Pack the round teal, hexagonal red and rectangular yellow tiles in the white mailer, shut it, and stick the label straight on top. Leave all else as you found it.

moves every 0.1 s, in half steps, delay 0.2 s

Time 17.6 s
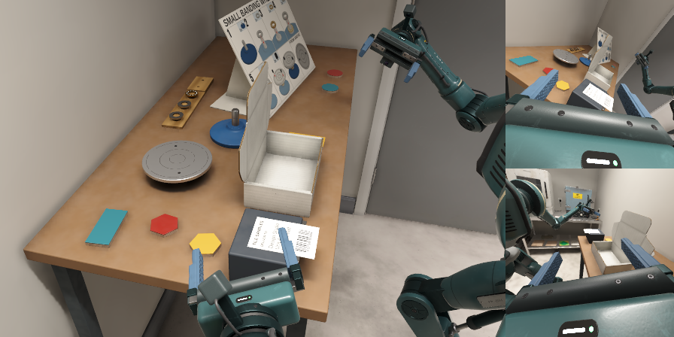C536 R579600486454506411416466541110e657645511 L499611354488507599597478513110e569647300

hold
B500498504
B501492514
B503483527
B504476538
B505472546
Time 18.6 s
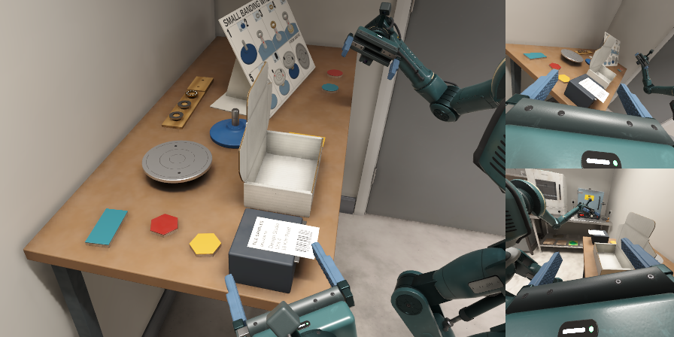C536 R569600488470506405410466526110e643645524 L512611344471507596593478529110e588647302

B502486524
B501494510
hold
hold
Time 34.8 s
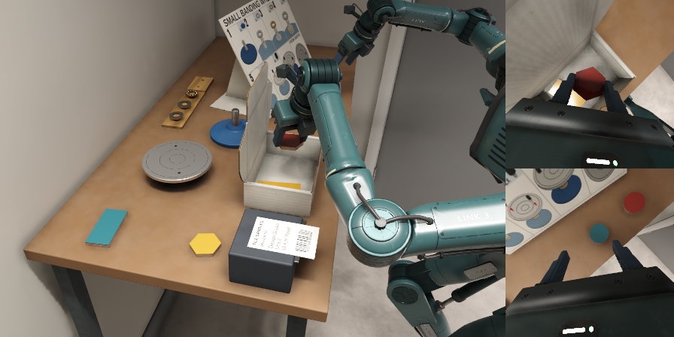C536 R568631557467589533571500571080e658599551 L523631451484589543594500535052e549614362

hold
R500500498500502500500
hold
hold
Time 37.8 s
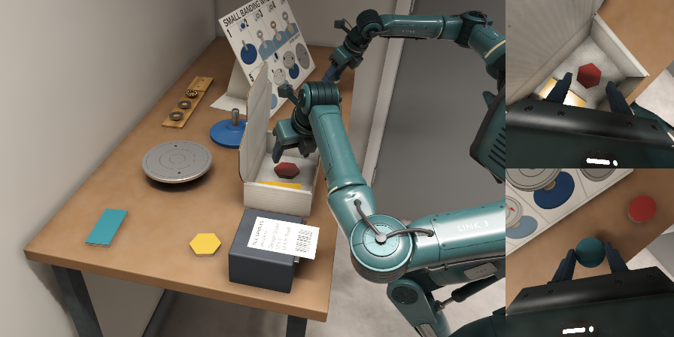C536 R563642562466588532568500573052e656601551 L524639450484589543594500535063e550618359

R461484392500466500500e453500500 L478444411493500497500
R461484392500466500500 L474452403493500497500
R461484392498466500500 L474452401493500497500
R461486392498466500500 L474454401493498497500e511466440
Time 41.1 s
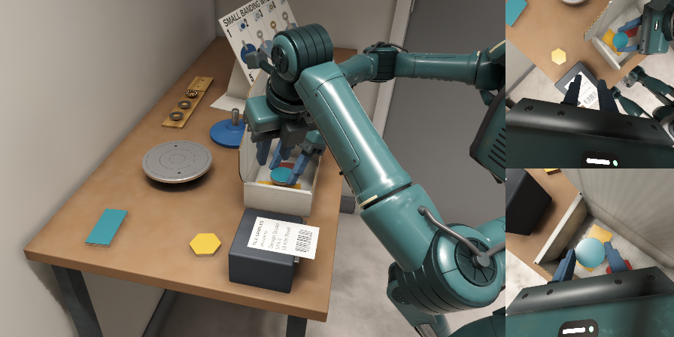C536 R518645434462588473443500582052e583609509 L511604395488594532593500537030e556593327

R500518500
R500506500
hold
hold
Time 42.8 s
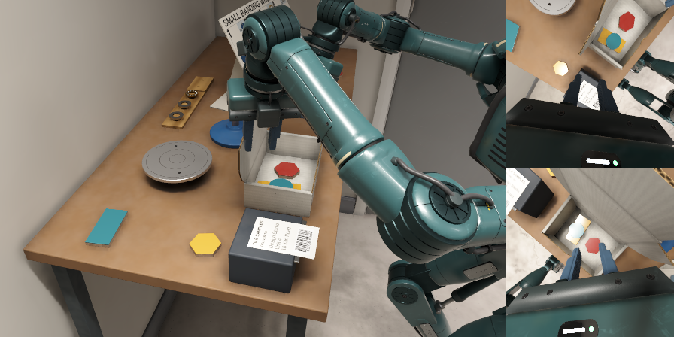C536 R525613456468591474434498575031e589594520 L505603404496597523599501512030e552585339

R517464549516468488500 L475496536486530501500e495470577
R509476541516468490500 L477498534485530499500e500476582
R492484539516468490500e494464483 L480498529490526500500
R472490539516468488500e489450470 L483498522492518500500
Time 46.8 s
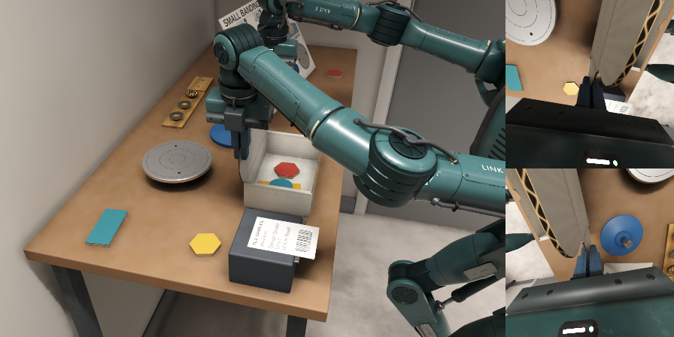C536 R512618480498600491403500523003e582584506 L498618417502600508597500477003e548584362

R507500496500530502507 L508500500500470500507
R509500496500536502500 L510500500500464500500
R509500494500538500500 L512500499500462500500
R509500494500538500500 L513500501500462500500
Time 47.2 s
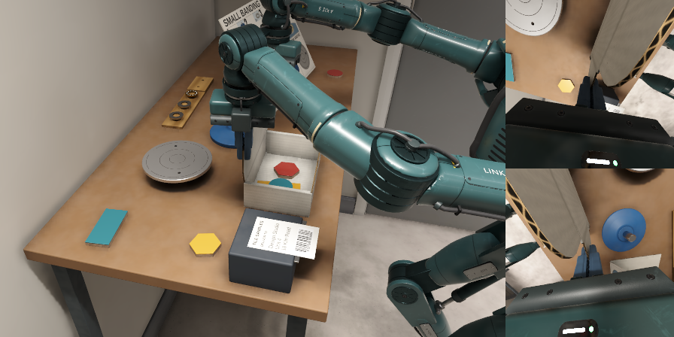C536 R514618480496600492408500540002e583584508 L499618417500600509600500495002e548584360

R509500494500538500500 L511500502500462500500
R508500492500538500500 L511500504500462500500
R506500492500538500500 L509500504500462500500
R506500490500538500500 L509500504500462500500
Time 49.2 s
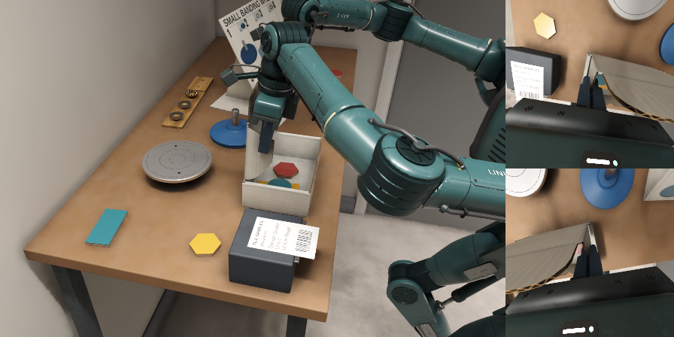C536 R519619470487599503525500597003e585583511 L509619423486599503521500598002e549583357

R525518492508506537500 L525518494508496535500
R523520495508502535500 L523520495508498535500
R521522495508500535500 L521522495507500533500
R520522496510500535500e520506526 L519524494507500533500
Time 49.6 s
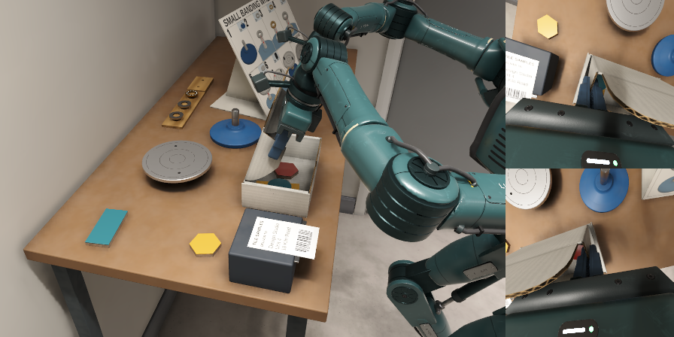C536 R524622468463593509532503595003e590584519 L513622423463592508514497599002e550585347

R520524496510498535500e517506521 L519524494506502534500
R518524498511496532500 L519524494504504534500
R516524500513492532500 L515526495502506534500
R515524501515490529500 L513524493499510533500
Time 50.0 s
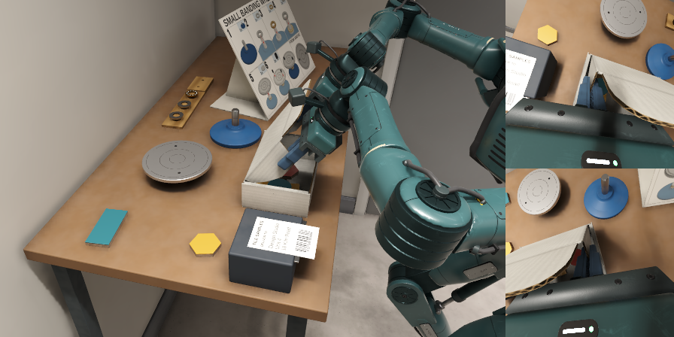C536 R528627467439578515530505595003e595585525 L518627421439578514516495599002e551587340

R512520499514492526500 L509522494498510529500
R508516500513494520500 L507518496499508523500
R504510499507496511500 L505510497499504513500
hold
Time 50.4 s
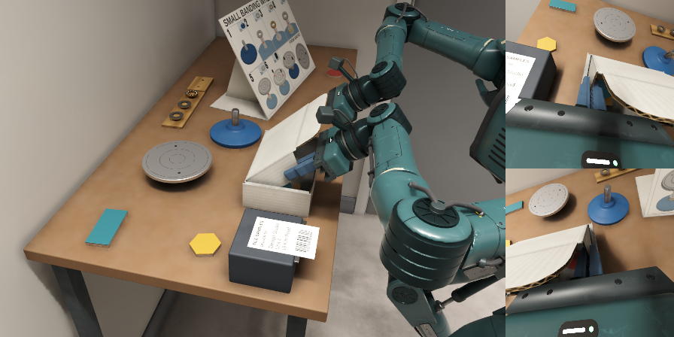C536 R531632467423561518523500597003e597590528 L520631420423561518523500597002e552592336

R500500500
hold
R504498499500500500513 L500500502500500500490
R518488496
R535472492
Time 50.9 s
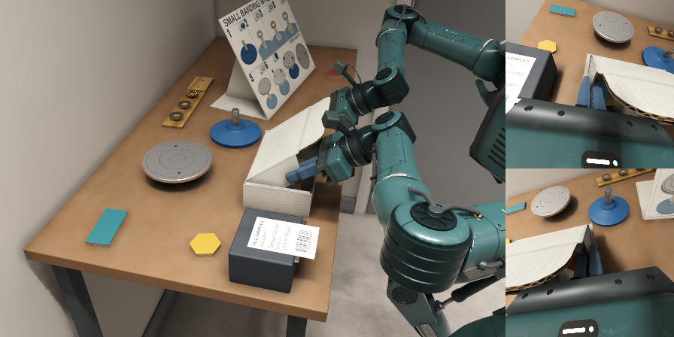C536 R532632467421559518522499598003e597591528 L521632420421559519524501597002e552593336

R548458493499500496500e512466506
R549450501500500492500e519458510
R530444522498500482500e533464521
R504444538493500471500
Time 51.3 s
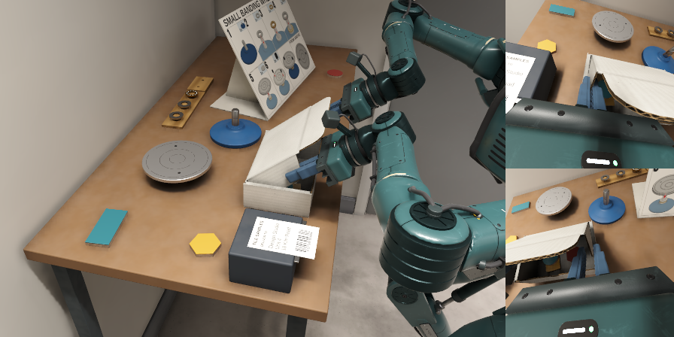C536 R540625466422560518521499598016e598587529 L521632420421559519524501597002e552593336

R474448530493500467500
R451454511492502465500
R435470492492502465500
R426488480492500467540
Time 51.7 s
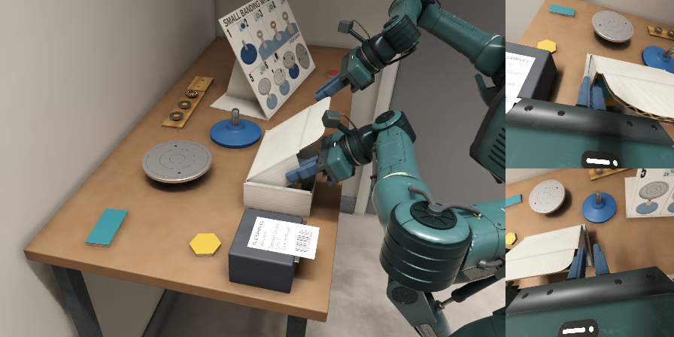C536 R539614472436576515521499598016e604580533 L521632420421559519524501597002e552593336

R422516471493500469540
R420536465493502471540
R422548462494502473540
R424554462494502475540
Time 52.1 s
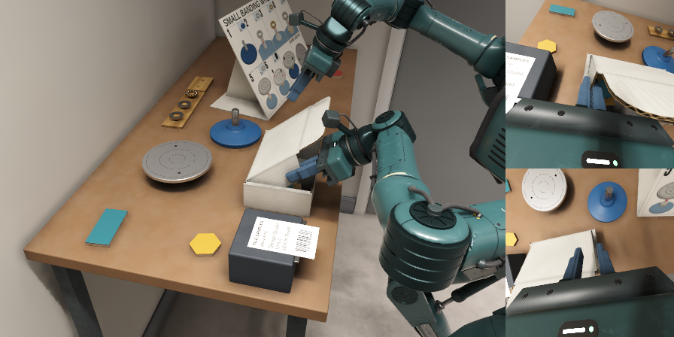C536 R523613467458590510521499598031e593578521 L521632420421559518524502597002e552593336

R430562463495500477540
R439570465496500480540
R455578471496502484538
R469584480498502490500
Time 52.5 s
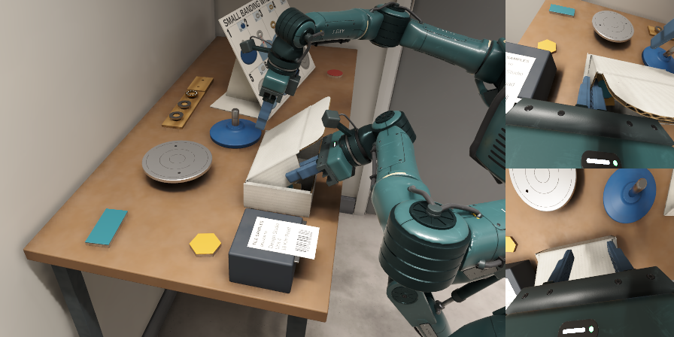C536 R507625458476597505521500598067e581583502 L521632420421559518524502597002e552593336

R481580490499500496500
R491570496 L502498500500500500514
R496560499 L515488495
R498548500 L533474492e503480495
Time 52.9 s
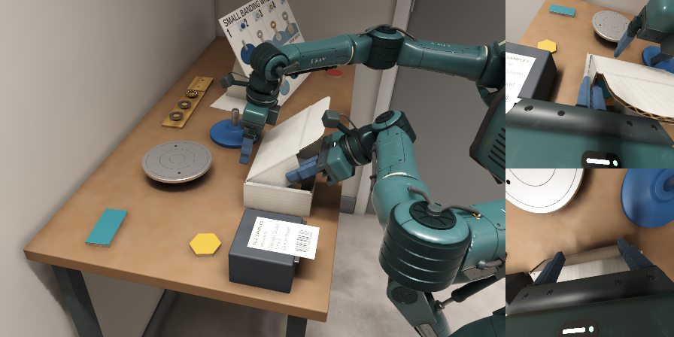C536 R501642455483599503522500598100e576592489 L521632420421559518524502597003e552593336

R500530500502500500500 L549462491e503470497
L558452493500500498484
L562442504497498488500
L560434519495498479500
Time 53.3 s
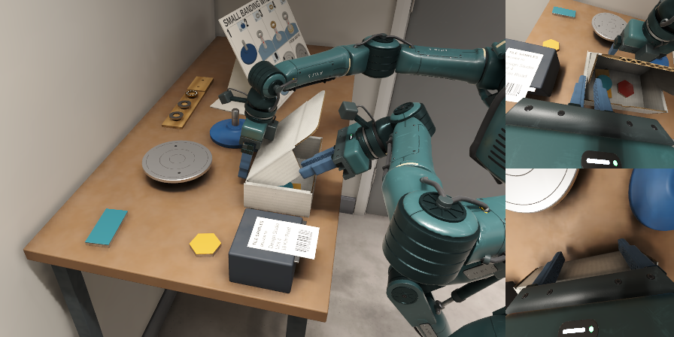C536 R500650455484599504522500598100e575597489 L529626418421559519524501597016e552589335

L553432533494498473500
L542434540493498471500e504436552
L520444551493498469500e508434552
L499454558495498468500e506454554
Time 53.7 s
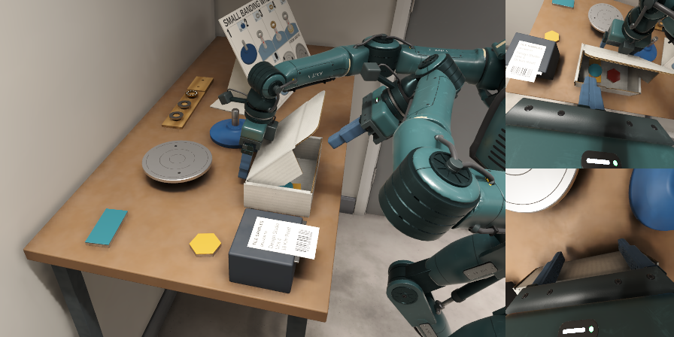C536 R500650455484599504522500598100e575597489 L541612423432572515523501597000e552580343

L487466552496500472500
L486476540498500480500
L492488520498500490500
L497496507499500496500
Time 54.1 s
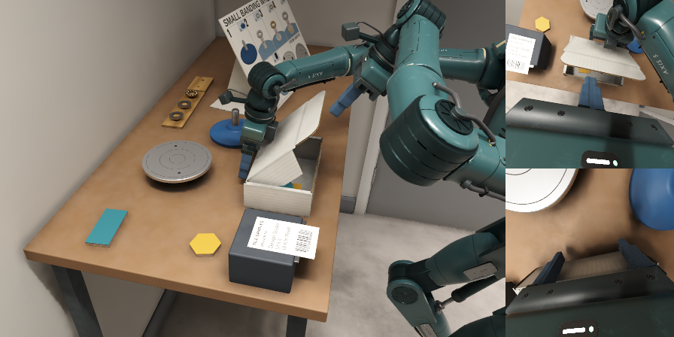C536 R500650455484599504522500598100e575597489 L541602434449585512522500597000e553569354

L500500500
hold
hold
hold
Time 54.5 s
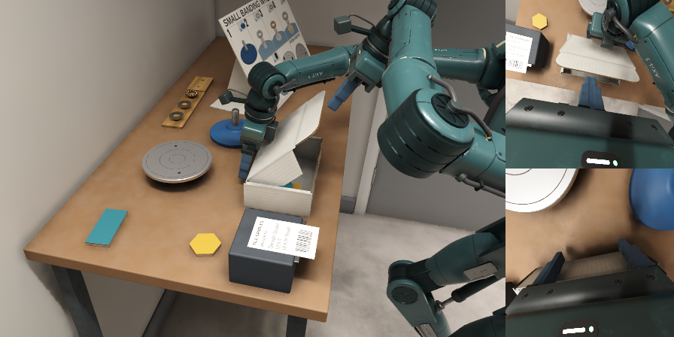C536 R500650455484599504522500598100e575597489 L541601436452587511522500597000e553569358

L479494509
L462494515
L464516514
L477540507
L500552500
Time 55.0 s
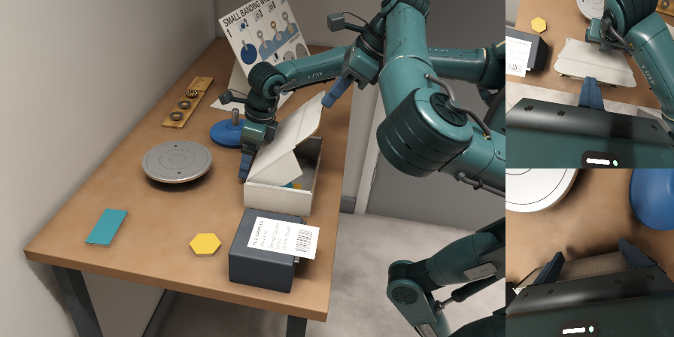C536 R500650455484599504522500598100e575597489 L537600437452587511522500597000e553569359

L519560494
L521560493
L515552495
L505534497
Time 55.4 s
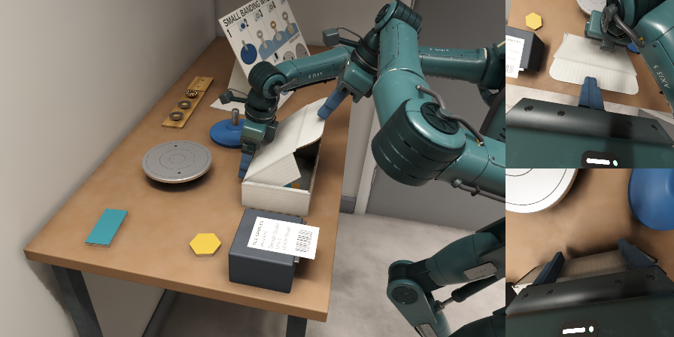C536 R500650455483599504522500597100e575597488 L538609438452587511523500597000e551573358

hold
hold
hold
hold
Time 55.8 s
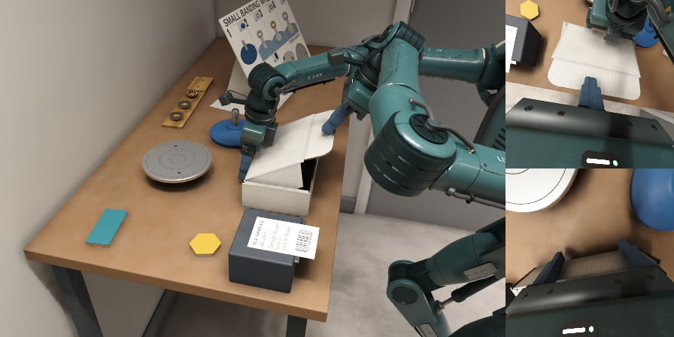C536 R500650455484599504522500598100e575597489 L540616437452587511522500598000e550576358

hold
L514494497501500504500
L527488494502500508500
L525494494503500512500
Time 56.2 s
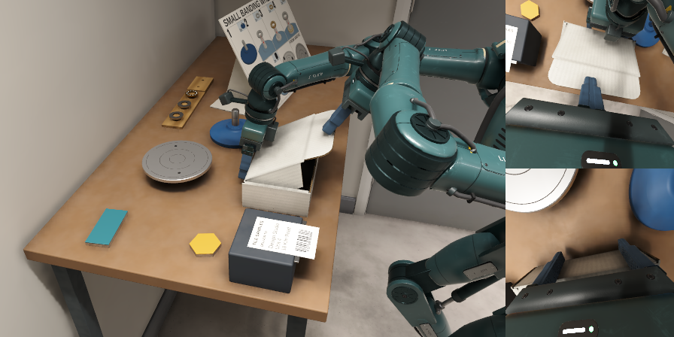C536 R500650455483599504522500598100e575597489 L540615437451587511522500598000e551576358

L516504496503500512500
L506508499502500510500
L500510500501500506500
L502516500502500508500
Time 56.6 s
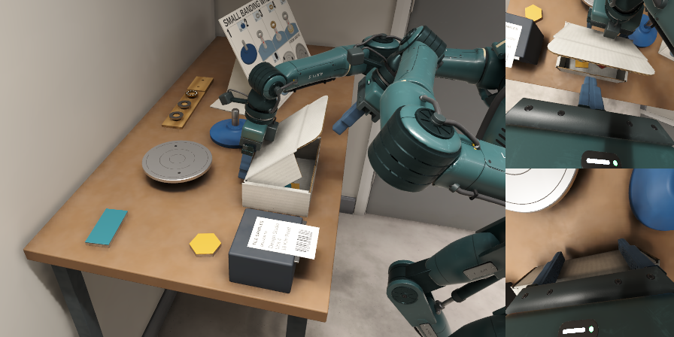C536 R500650455483598504522500598100e575597489 L545615436444582513522500597000e551574358

L504524499503500512500
L504528499503500514500
L502528500504500516500
L500528500504500520500
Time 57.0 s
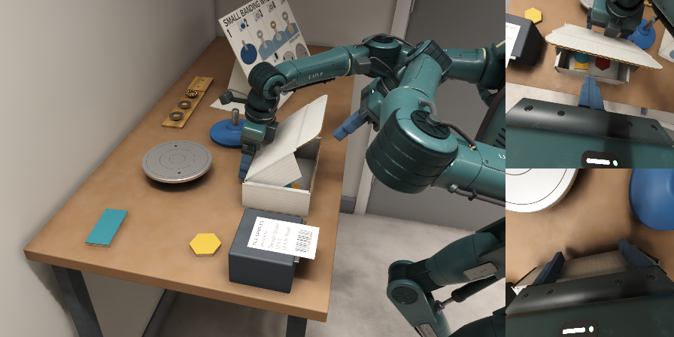C536 R500650455483599504522500598100e575597489 L546619436438577514522500598000e551575358

L496528501505500521500
L488526503505500523500
L483520506505500523500
L475514506504500516500
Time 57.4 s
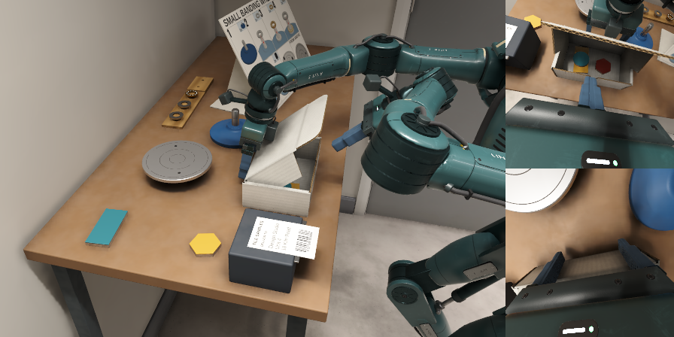C536 R500650455484599504522500598100e575597489 L545625436427567517522500598000e550578361

L471510507502500508500e500500498
L471506507500500500500
L471504507499500494500
L473504506498500490500
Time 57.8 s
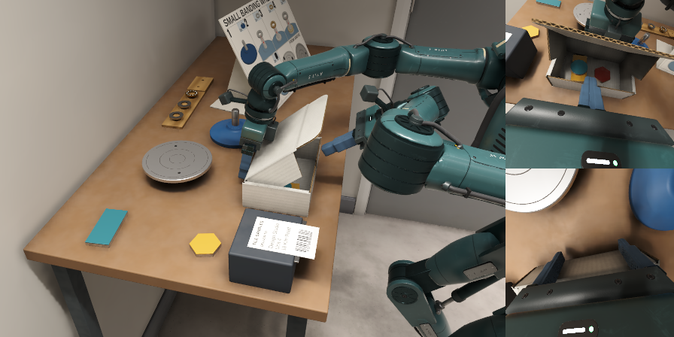C536 R500650455484599504522500598100e575597489 L539628437421559518522500598000e549579362

L475504506498500490500
L484502504
hold
hold
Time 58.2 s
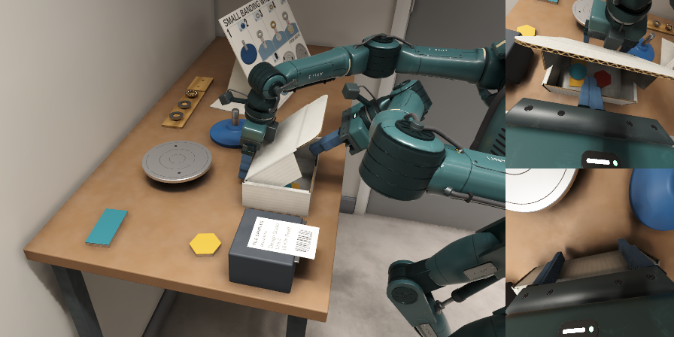C536 R500650455484599504522500598100e575597489 L534629438425564517522500598000e549580360

L518482496499500494500
L533462493497500486500
L545438490496500480500
L549422489494500475500
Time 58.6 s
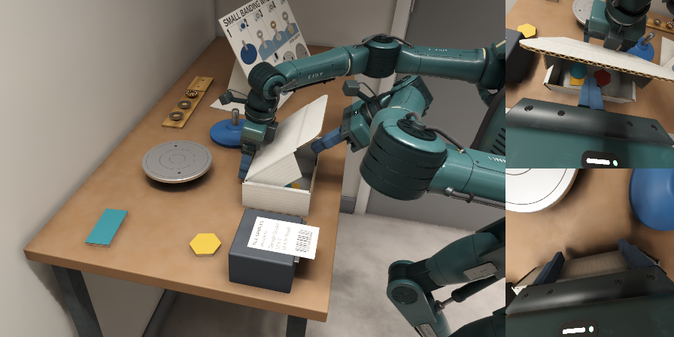C536 R500650455484599504522500598100e575597489 L536626438427566517522500598000e549579360

L535414492493500469500
L515414495492500467500
L482432504494500473500
L455458510496500484500
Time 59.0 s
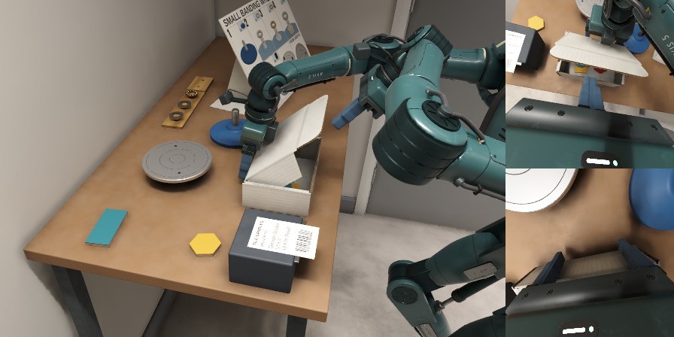C536 R500650455484599504522500598100e575597489 L544609436442580513522500597000e552572358

L445494512498500492500e499500506
L455522510
L482544504
L510554498
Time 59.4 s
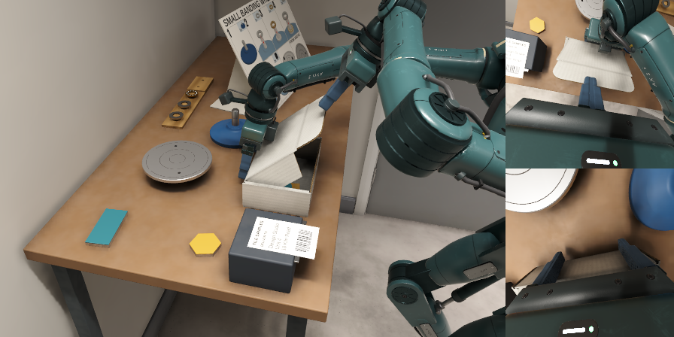C536 R500650455483599504522500598100e575597489 L536603438452587511523500597000e553569358

L525550494
L527542494
L518524496
hold
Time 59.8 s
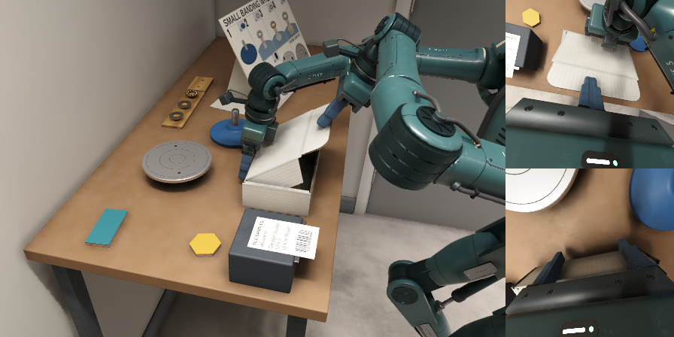C536 R500650455483599504522500598100e575597489 L538613437451586512523500597000e551574358

L502502500
hold
L504500499
L514494497500500502500
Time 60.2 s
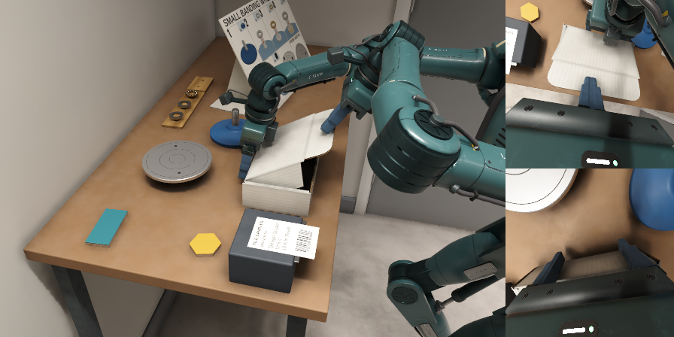C536 R500650455483599504522500598100e575597489 L539615437451586512522500597000e551575357

L523488495502500508500
L521494495503500512500
L514504497503500512500
L506510499502500508500
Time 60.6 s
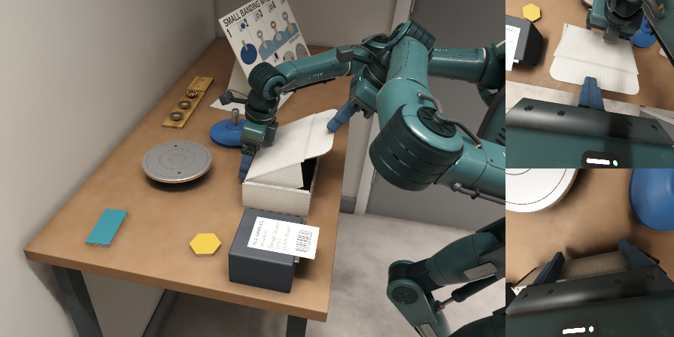C536 R500650455483598504522500598100e575597489 L543614436448584512523500597000e551573357

L502508500501500506500
hold
hold
hold
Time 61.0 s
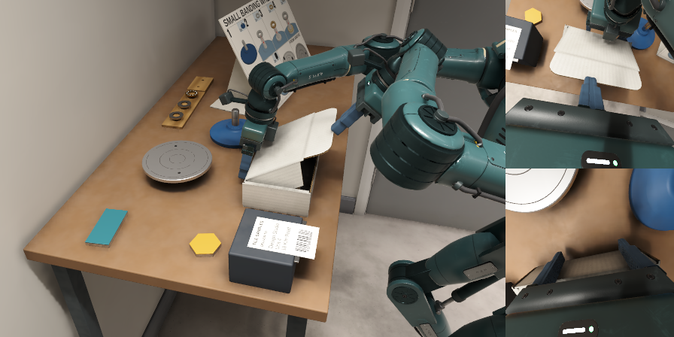C536 R500650455483598504522500598100e575597489 L544615436442581514523500597000e551573357

L500514500501500504500
L504526499502500510500
L504530499503500514500
L500532500504500518500
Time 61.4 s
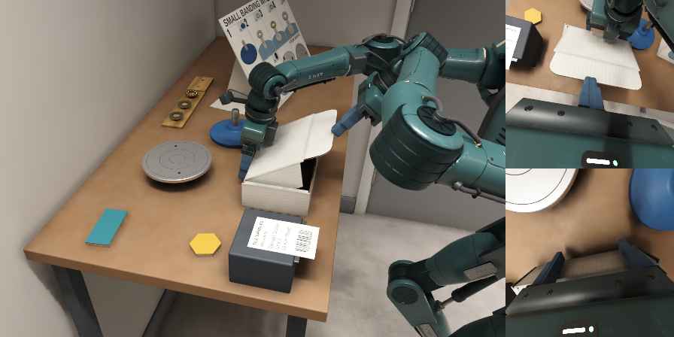C536 R500650455483598504522500597100e575597489 L545617436441579514523500597000e551573358

L496534501504500520500
L490534502505500521500
L480530502505498523500
L470526505505498523500
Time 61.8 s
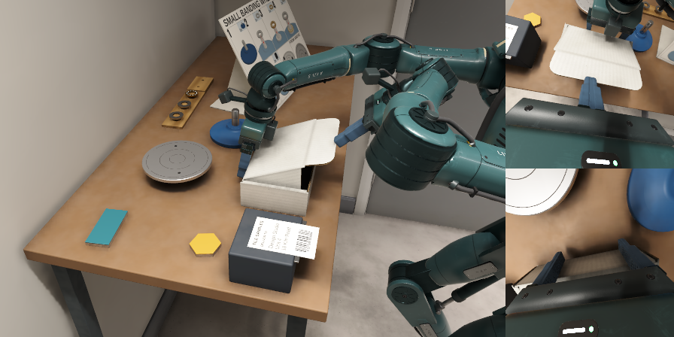C536 R500650455483598504523500597100e575596489 L546622436431570517523500597000e551575360

L461520507504498520500
L459516507e500504500
L463510508500500502500
L465504508499500496500
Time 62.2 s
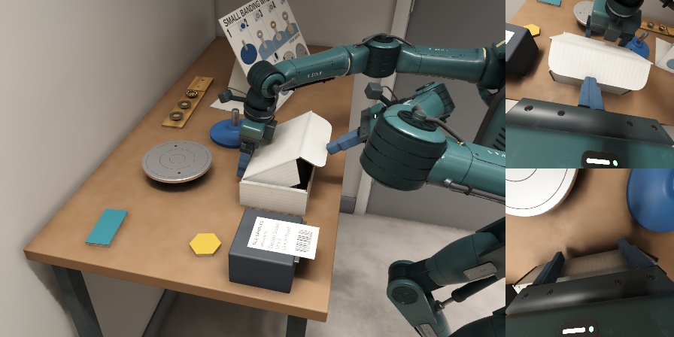C536 R500650455483598504523500597100e575596488 L542627437422559518522500597000e550578362

L466504506498500490500
L470504505498500490500
L480504502
hold
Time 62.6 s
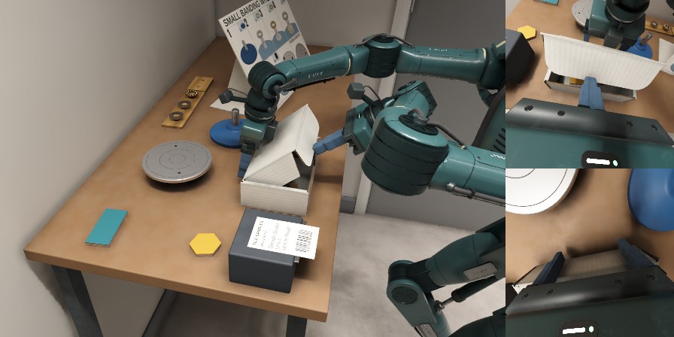C536 R500650455483598504523500597100e575596489 L535628438424563518523500597000e550578360

hold
hold
R500504498501498504500 L494500501
R500504498502498510500 L492504502500500500500
R498502498503498514500 L497510503500500498500
